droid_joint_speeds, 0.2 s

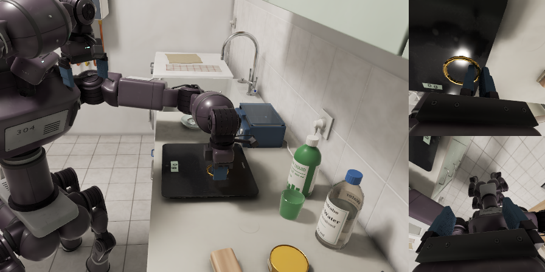R joints 155 41 -67 105 -51 98 -76, 452 77 330, 0 0 -100, 0 -100 0, 94. L joints 103 61 -50 79 82 -104 86, 808 252 85, 1 1 -100, 73 -69 0, 13. Torso joints 105. Camera 1200 -357 623, -52 69 -50, 78 63 6

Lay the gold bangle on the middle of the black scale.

[0.00, 0.00, 0.00, 0.01, 0.00, -0.01, 0.01, 0.00, -0.32, 0.64, 0.10, 0.66, 0.28, 0.10, 0.05, 1.00, 0.002]
